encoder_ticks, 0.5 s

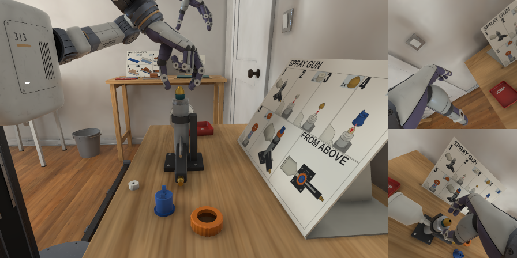R joints 113 32 -96 120 73 -85 89, 489 -58 211, 0 0 -100, 100 0 0, 41, tips 15 19 124, 24 75 126, 7 75 125, -10 40 65, -21 39 59. L joints 114 60 -74 98 84 -96 37, 537 321 378, 0 0 -100, -100 0 0, 96, tips 15 12 123, 21 -106 124, 4 -106 125, -13 -107 122, -28 -104 102. Torso joints 586. Camera 505 -605 276, 3 95 -31, 100 -3 -1
3331,2416,961,3416,2879,1081,3063,41,15,19,124,24,75,126,7,75,125,-10,40,65,-21,39,59,3348,2732,1208,3163,3008,957,2466,96,15,12,123,21,-106,124,4,-106,125,-13,-107,122,-28,-104,102,586

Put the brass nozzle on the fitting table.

3315,2417,950,3425,2856,1089,3076,41,15,18,125,24,75,126,7,75,125,-10,40,66,-21,39,59,3347,2732,1208,3163,3008,957,2467,96,15,12,123,21,-106,124,4,-106,125,-13,-107,122,-28,-104,102,586
